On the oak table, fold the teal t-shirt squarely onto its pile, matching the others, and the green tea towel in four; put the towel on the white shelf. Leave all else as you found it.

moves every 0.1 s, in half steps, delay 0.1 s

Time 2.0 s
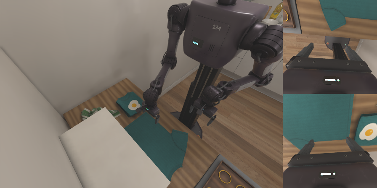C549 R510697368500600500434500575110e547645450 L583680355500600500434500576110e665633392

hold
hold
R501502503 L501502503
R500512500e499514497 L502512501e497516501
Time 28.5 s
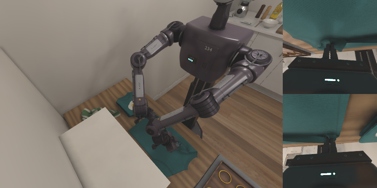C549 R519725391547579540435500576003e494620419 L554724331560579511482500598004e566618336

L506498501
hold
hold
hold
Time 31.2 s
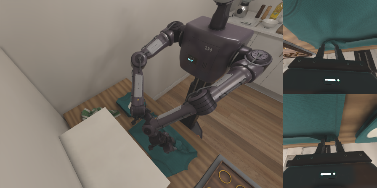C549 R514722387545581538435500576033e495618417 L548721329558581511481500598033e564618338

R509492509495500504494 L520494513499494506497e520476454
R515488515492500511489 L532488524498488512493
R518488517489500512500 L531484523496486516500
R518490517489500512487 L530488525495484518491
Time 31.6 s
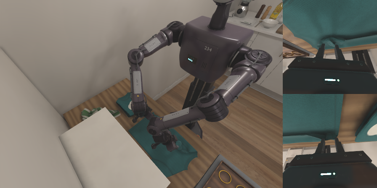C549 R515721389540585535435500576029e491616422 L552720332552584513476500597033e570612328

R516492516488500514500 L527492526495484518500
R516496516488500514500 L525496525495484518500
R517500518488500514500 L528500524495482518500
R519504519488500514500 L531504526493482517500
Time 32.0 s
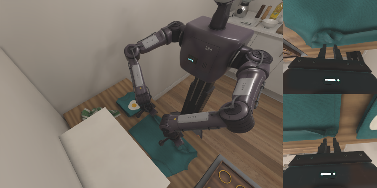C549 R519720392531591527435500576020e485614432 L558719337538591514464500593024e584608314

R521508520487500516500 L533508527492482519500
R521510520487500516500 L530510525491480520500
R518512517488500514500 L523510521490482518500
R511514513489500512500 L516512516492484514500
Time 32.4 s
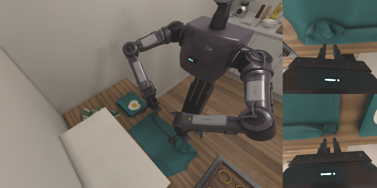C549 R523722396520596518435500576020e483614439 L564721343523597513450500587024e598608306

R503518506490500510500e500516516 L510522510493488512500e532526495
R501522503491500509500e502522513 L506528506493490510500e523530499
R502522501493500508500e503518506 L504528502493492508500
R502518501494500506500 L502524501497496505500
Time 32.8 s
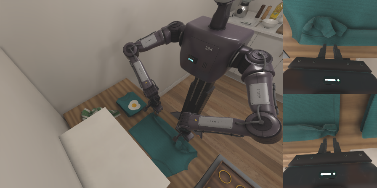C549 R524726397513599510435500576020e482617442 L566726344513599509443500582024e606613305

R499512497 L496514498
R495506497 L490504493499500502500
R490502493 L484500487
R487500491 L482500483
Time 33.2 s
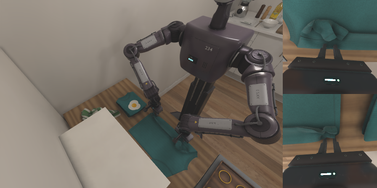C549 R523729396511599509435500576020e483619443 L564729343511599508442500581024e606614305

R489498492 L480498482
R489498492 L477498483
R487500491 L478498481
R486500492499500502500 L479498480499500502500
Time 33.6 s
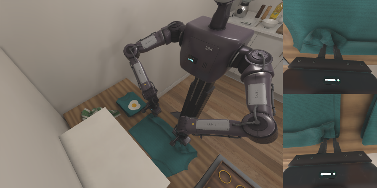C549 R520729394511599509435500576020e483619442 L559729339511599508442500581024e604614306

R484500491 L477498476
R484500491499500502500 L477498476499500502500
R484500491498500504500 L475498475496500503500
R482500490 L473500474
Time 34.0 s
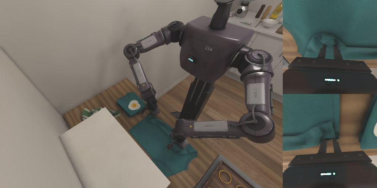C549 R517729392509599508435500576020e483619441 L554729333510599507442500581024e602614306

R482500490496500503500 L473500474498500504500e481496506
R482500490496500503500 L475498475498500504500
R482500490498500504500 L475498475498500504500
R483498489498500504500e501492489 L475498475498500504500
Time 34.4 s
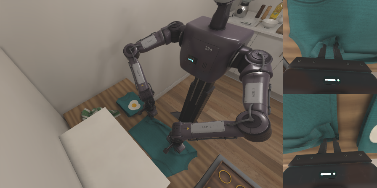C549 R512730389507600506435500576020e483618441 L548729327508600506442500581024e599613307

R483498489496500503500 L477500476496500503500
R485500490496500503500 L476498478496500503500
R486500492498500504500 L477498479498500504500
R486500492498500504500 L479498480497500505500
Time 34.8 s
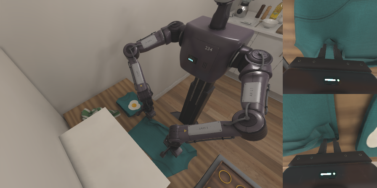C549 R509730386505600504435500576020e483617440 L542729321506600504442500581024e596613309

R487500491496500503500 L482500483
R489498492496500503500 L484498484498500504500
R489492492497500505500 L484492487495500504500
R489484492497500505500 L486484488
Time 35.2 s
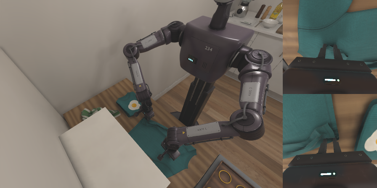C549 R505729384503600502435500576020e483617440 L538729317503600502442500581024e595614309

R492478493496500503500 L488476489498500504500
R492474493496500503500 L491474491498500504500
R496482495 L497484496
R500494500 L498494499499500502500
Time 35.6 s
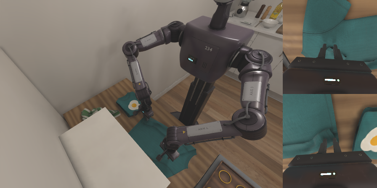C549 R503725382500600500435501576020e482615441 L535724315500600500442500581024e595611309

hold
L501498503
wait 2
L499498502
hold
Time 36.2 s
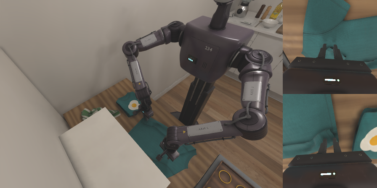C549 R503725382500600500435500576020e482614441 L535724315500600500442500581024e595611308

L499500502
hold
hold
hold
